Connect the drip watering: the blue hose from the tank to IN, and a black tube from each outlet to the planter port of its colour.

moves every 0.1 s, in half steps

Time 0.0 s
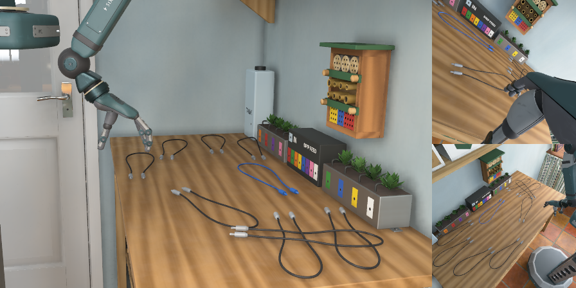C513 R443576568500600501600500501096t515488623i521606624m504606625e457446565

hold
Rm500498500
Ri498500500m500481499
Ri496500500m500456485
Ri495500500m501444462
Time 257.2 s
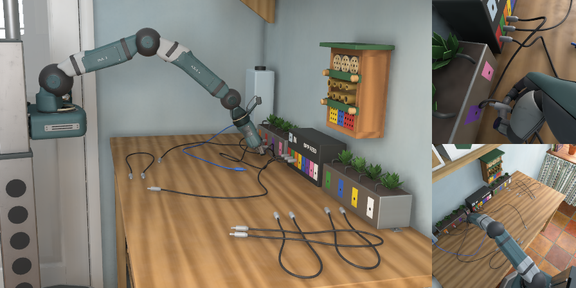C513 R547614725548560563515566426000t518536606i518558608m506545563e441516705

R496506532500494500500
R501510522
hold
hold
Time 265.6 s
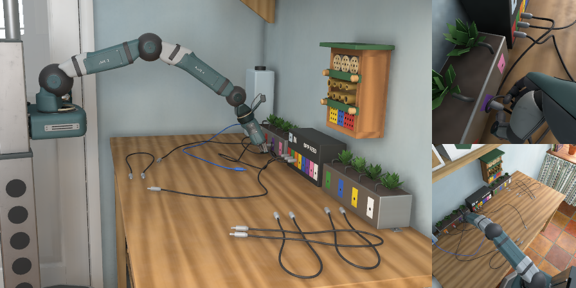C513 R550613730542564565518564425008t518531606i518564608m506543574e443520707

R504498502i500494500
Ri500495500
Ri500495500
Rt500501500i500500499
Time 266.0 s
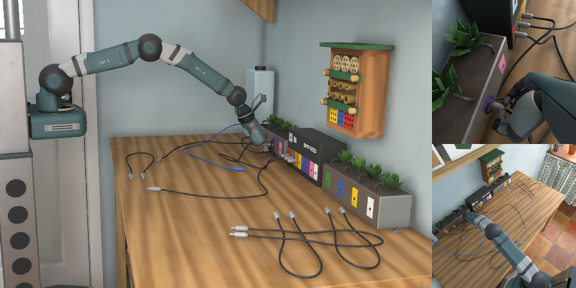C513 R551613730542564565518564425001t518535606i518559609m506543574e443521707

Rt500501498i501494497m500500499
Rt501511493i503486491m500500497
Rt503519487i505478485
Rt503524483i506474480m500500497
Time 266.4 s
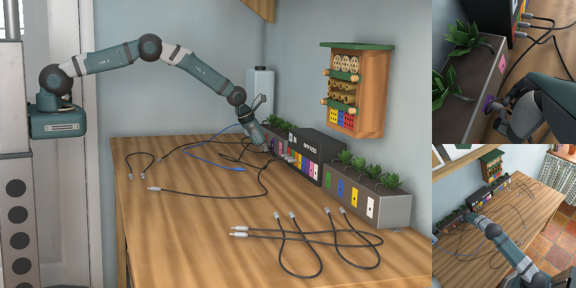C513 R551613730542564565518564425000t518536605i518558608m506543572e443521707

Rt504524483m500500497
Rm500500497
Rt504523485i507473478m500500497
R503492505t502509499i506476480m500500497
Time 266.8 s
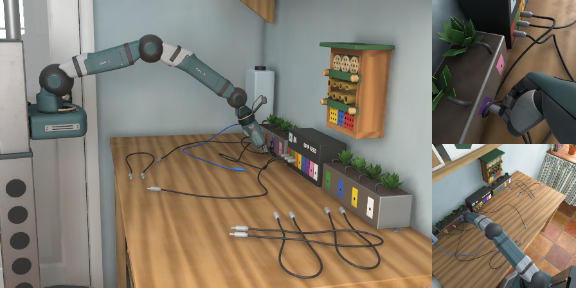C513 R551615729542564564517564425000t521557591i520549606m507543568e443521707

R503482508t500503505i505479483m500500497
R505482511t500503504i505478482m500500497
R509484513t501504502i506477480m500500497
R510484515i506476478m500501498
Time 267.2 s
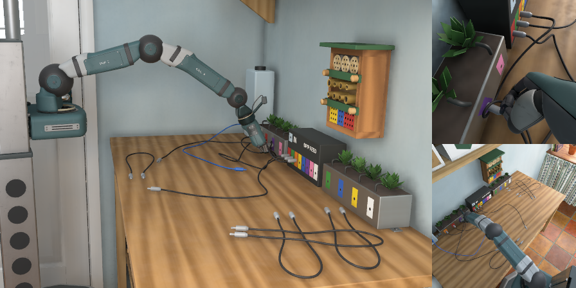C513 R551615729542564564516565425000t520559593i519551608m507543565e443522707

Rt501504501m500501498
hold
R500498503500500500500m500501499 B500500500
hold
R498498504
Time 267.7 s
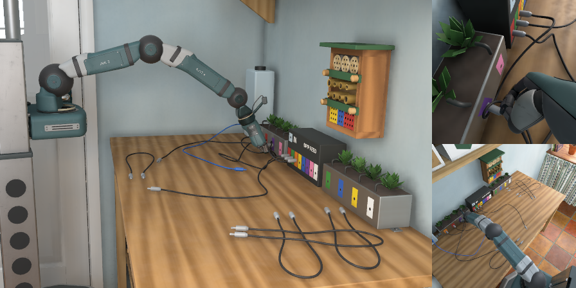C513 R551615729542564564515565425000t520559593i519550608m507545563e444522707

Ri506476478
hold
Rt501503501i506478480m500500501
Rt499492508i503490490m500499504
Rt498480511i500506498m500497506
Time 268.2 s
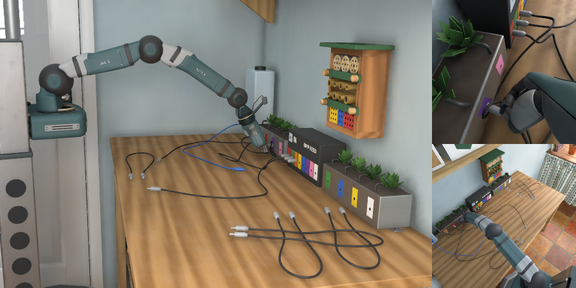C513 R551615729542564564515565425000t520558593i519549608m507545563e444522707

Rt497473513i498514500m500499510
Rt497470514i498516500
Ri498513499
R503504498t499483507i499505500
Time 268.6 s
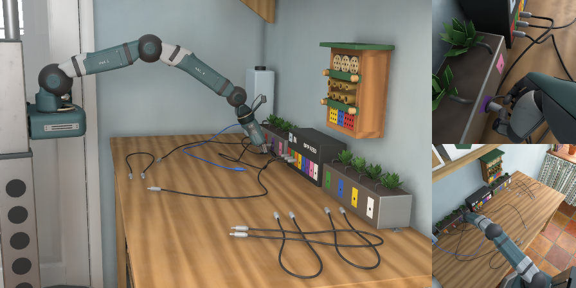C513 R550614730542564564516565425008t517532605i518565607m507544573e443522707

Rt500495502i500500501
Rt500502500i500497501
Rt500505499
Ri500498500
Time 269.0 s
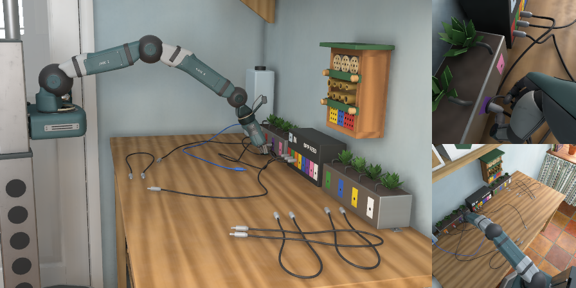C513 R551614730542564564516564425011t517528607i518564608m507544574e444522707

hold
R498496504
R496490508499498498500
R494488509i500501500
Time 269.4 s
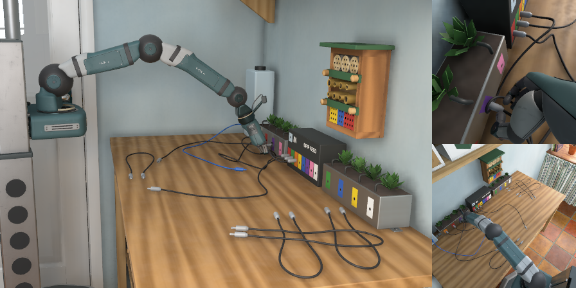C513 R550614730542564564517564425008t517530607i518563608m507544574e443521707

R496494505500498497500
hold
hold
hold
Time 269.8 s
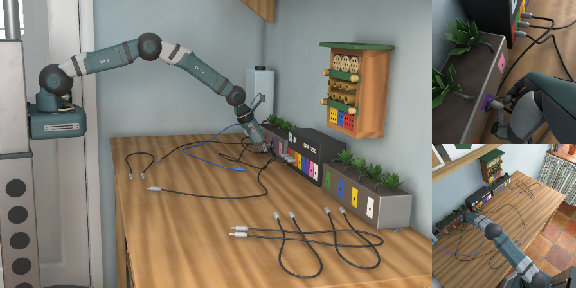C513 R550613731542563565518564425009t517530607i518564608m507544574e443520707

R501500502t500505500i500495500
R504502502
R504502502i501495500
Ri500499500
